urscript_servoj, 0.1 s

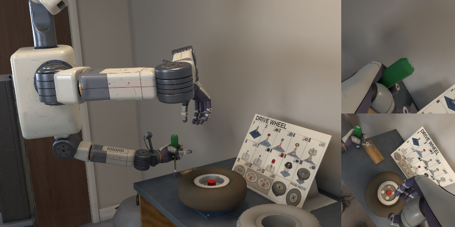R joints 90 33 -85 105 80 -82 41, 502 -69 1192, -29 -18 -94, 80 49 -34, 39, tips 15 19 125, 21 74 126, 4 74 126, -12 74 122, -28 76 109. L joints -3 14 -18 85 94 38 16, 589 264 968, 96 -28 -3, -28 -96 6, 10, tips 15 -7 124, 19 -30 81, 5 -34 71, -9 -31 64, -18 -27 72. Torso joints 881. Base. Camera 86 -1429 1562, 24 94 -24, 96 -26 -6
servoj([1.5788, 0.5838, -1.4907, 1.8401, 1.4020, -1.4232, 0.7153]) # right
rq_move(150) # right
set_thumb([0.015, 0.019, 0.125]) # right
set_index([0.021, 0.074, 0.126]) # right
set_middle([0.004, 0.074, 0.126]) # right
set_ring([-0.012, 0.074, 0.122]) # right
set_little([-0.028, 0.076, 0.109]) # right
servoj([-0.0442, 0.2438, -0.3140, 1.4848, 1.6339, 0.6592, 0.2742]) # left
rq_move(228) # left
set_thumb([0.015, -0.007, 0.124]) # left
set_index([0.019, -0.030, 0.081]) # left
set_middle([0.005, -0.034, 0.071]) # left
set_ring([-0.009, -0.031, 0.064]) # left
set_little([-0.018, -0.027, 0.072]) # left
set_torso([0.881])
set_base([0.000, 0.000, 0.0000])

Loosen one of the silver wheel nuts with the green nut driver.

servoj([1.5792, 0.5811, -1.4906, 1.8357, 1.4049, -1.4309, 0.7395]) # right
set_index([0.021, 0.074, 0.125]) # right
set_little([-0.027, 0.076, 0.110]) # right
servoj([-0.0439, 0.2439, -0.3143, 1.4839, 1.6334, 0.6593, 0.2753]) # left
rq_move(222) # left
set_index([0.019, -0.032, 0.076]) # left
set_middle([0.005, -0.037, 0.066]) # left
set_ring([-0.009, -0.035, 0.060]) # left
set_little([-0.016, -0.028, 0.066]) # left
set_base([0.000, 0.000, 0.0003])
